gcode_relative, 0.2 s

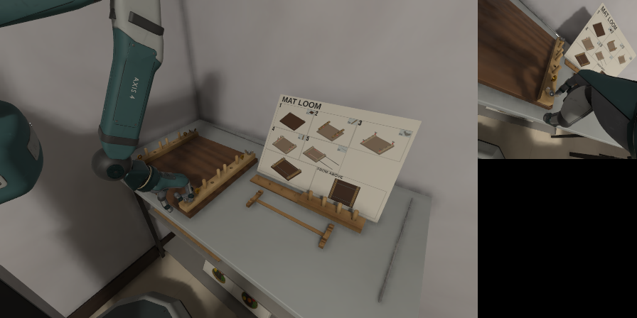R 362 -26 63, 1 0 -100, 99 -14 1, 30, tips 15 18 124, 15 81 126, 7 44 74. Base. Camera 194 -486 526, 55 61 -57, 73 -69 -4

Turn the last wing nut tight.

G91 G1 X-10.4 Y3.8 Z0.0 A-0.1 B0.0 C0.7 S27.5
M100 (index) -0.9 -2.3 -0.7
